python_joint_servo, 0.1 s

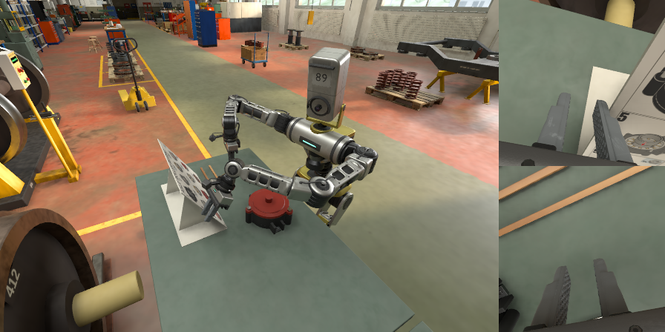R joints 117 67 -106 121 -76 93 75, 358 -269 128, 0 0 -100, -37 -93 0, 26. L joints 89 5 -75 60 -123 76 44, 648 -9 148, 57 -10 -82, -18 -98 0, 25. Torso joints 358. Base. Camera 888 539 774, -51 -64 -58, -78 62 0
right.servo_j([2.049, 1.165, -1.847, 2.120, -1.327, 1.620, 1.314])
right.gripper.move(0.026)
left.servo_j([1.550, 0.087, -1.313, 1.051, -2.146, 1.333, 0.773])
left.gripper.move(0.025)
torso.move(0.358)
base.move(0.000, 0.000, 0.000)

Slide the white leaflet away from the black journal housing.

left.servo_j([1.557, 0.026, -1.318, 1.004, -2.149, 1.333, 0.786])
left.gripper.move(0.026)
